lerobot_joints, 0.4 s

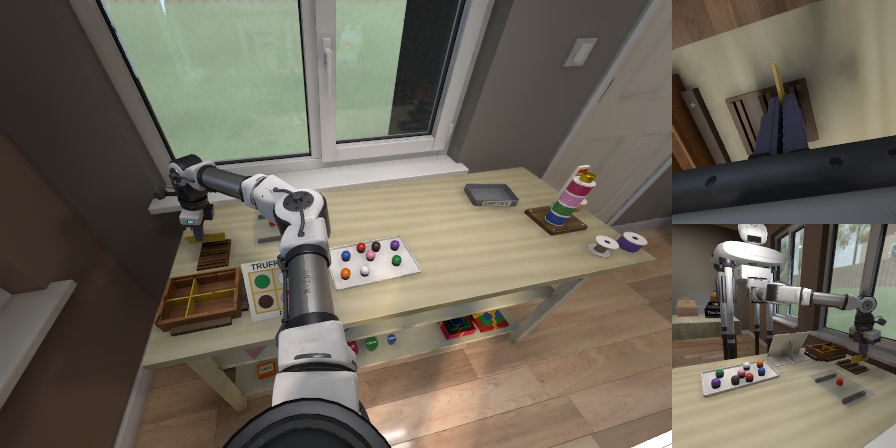R joints 14 92 -96 61 -78 76 -39, 878 231 826, 3 22 -97, 100 -10 1, 2. Torso joints 574. Base. Camera 250 -22 1371, 71 -19 -68, -26 -97 0
{"j1.pos": 14.2, "j2.pos": 92.1, "j3.pos": -95.5, "j4.pos": 60.8, "j5.pos": -77.6, "j6.pos": 75.8, "j7.pos": -39.3, "grip.pos": 2, "t1.pos": 574.1, "forward.pos": 0.0, "left.pos": 0.0, "turn_left.pos": 0.0}

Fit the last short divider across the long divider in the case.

{"j1.pos": 21.2, "j2.pos": 97.6, "j3.pos": -96.2, "j4.pos": 76.6, "j5.pos": -78.8, "j6.pos": 73.1, "j7.pos": -11.3, "grip.pos": 0, "t1.pos": 574.1, "forward.pos": -0.2, "left.pos": 0.1, "turn_left.pos": 0.0}
